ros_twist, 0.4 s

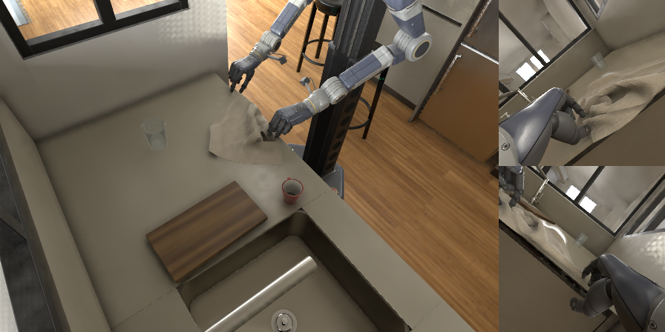R 350 -133 950, 56 13 -82, 80 18 57, 27, tips 15 17 124, 15 76 126, 6 43 74, -10 40 66, -22 39 60. L 392 158 981, 50 -7 -87, -86 12 -50, 7, tips 15 -31 125, 15 -63 126, 7 -43 73, -10 -41 63, -21 -39 59. Camera 911 728 1795, -36 -49 -79, -82 57 2

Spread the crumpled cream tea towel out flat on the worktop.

right_twist: {linear: {x: 0.003, y: 0.004, z: 0.011}, angular: {x: 0.00, y: 0.00, z: 0.00}}
right_gripper: {position: 0.026}
right_thumb: {thumb_x: 0.000, thumb_y: 0.000, thumb_z: 0.000}
right_index: {index_x: 0.000, index_y: 0.000, index_z: 0.000}
right_middle: {middle_x: 0.000, middle_y: 0.000, middle_z: 0.000}
right_ring: {ring_x: 0.000, ring_y: 0.000, ring_z: 0.000}
right_little: {little_x: 0.000, little_y: 0.000, little_z: 0.000}
left_twist: {linear: {x: -0.013, y: 0.000, z: 0.011}, angular: {x: 0.00, y: 0.00, z: 0.00}}
left_gripper: {position: 0.014}
left_thumb: {thumb_x: 0.000, thumb_y: 0.011, thumb_z: -0.001}
left_index: {index_x: 0.001, index_y: -0.010, index_z: 0.000}
left_middle: {middle_x: 0.000, middle_y: 0.001, middle_z: 0.003}
left_ring: {ring_x: 0.000, ring_y: 0.000, ring_z: 0.006}
left_little: {little_x: 0.000, little_y: 0.000, little_z: 0.000}
